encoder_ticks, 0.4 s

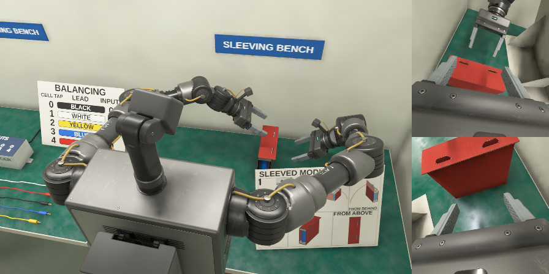R joints 82 45 -108 57 -43 55 -149, 611 -339 113, 4 77 -64, 100 -5 0, 87. L joints 81 0 -84 65 -39 9 -109, 610 -198 234, 10 -81 -57, -99 -12 0, 87. Torso joints 820. Base. Camera -385 -274 1185, 67 21 -71, 24 -97 -6
2978,2560,814,2694,1561,2672,352,87,2973,2045,1087,2788,1600,2145,813,87,820,0,0,2048

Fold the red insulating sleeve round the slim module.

done
